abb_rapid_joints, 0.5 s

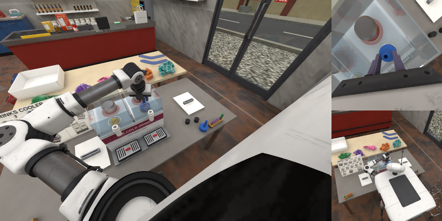R joints -41 97 82 117 96 80 132, 718 -171 305, 31 -17 -93, -50 -87 -1, 32. Torso joints 671. Base. Camera 238 -40 741, 58 -34 -74, -51 -86 0
MoveAbsJ [-41.2,97.0,81.6,117.1,95.6,80.2,132.3], vmax, fine, tool0;
g_MoveTo 31.9;
Set_torso [671.4];
Set_base [0.0,0.0,0.0];

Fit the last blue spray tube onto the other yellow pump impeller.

MoveAbsJ [-39.5,102.3,74.7,114.1,88.1,84.6,132.7], vmax, fine, tool0;
Set_base [0.1,0.0,0.0];
